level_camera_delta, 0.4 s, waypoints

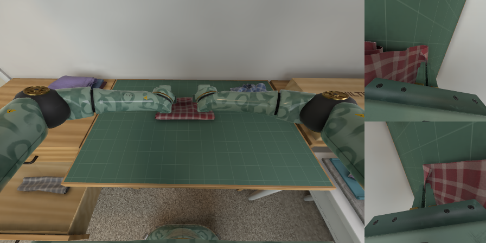R 89 449 505, 1 64 77, -1 77 -64, 5. L -69 451 501, 1 64 77, 1 -77 64, 2. Base. Head 0 52. Camera 1281, 0 78 62, 100 0 0

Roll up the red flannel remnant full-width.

R500486501499500500522 L500487501499500500525 E500500
